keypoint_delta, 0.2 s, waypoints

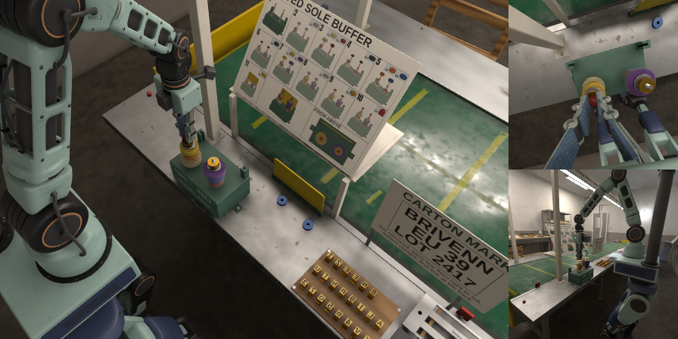R -171 848 698, 0 100 0, 71 0 -71, 14. Base. Camera 1060, 0 82 57, 100 0 0

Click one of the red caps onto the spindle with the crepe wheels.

R500500500490500510510500490 B500500500
